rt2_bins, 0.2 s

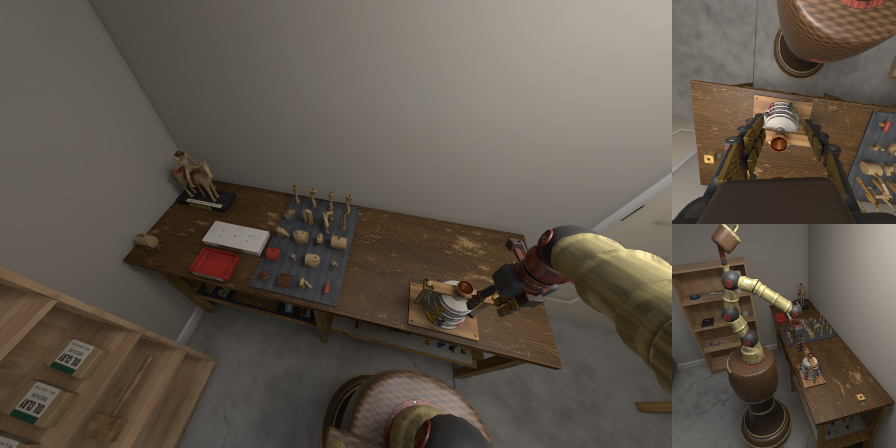R 355 -106 1152, 2 0 -100, -21 98 0, 62. Base. Head 16 52. Camera 45 211 1767, 59 16 -79, 27 -96 0

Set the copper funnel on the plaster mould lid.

0 116 128 131 128 128 128 134 128 128 128 128 128
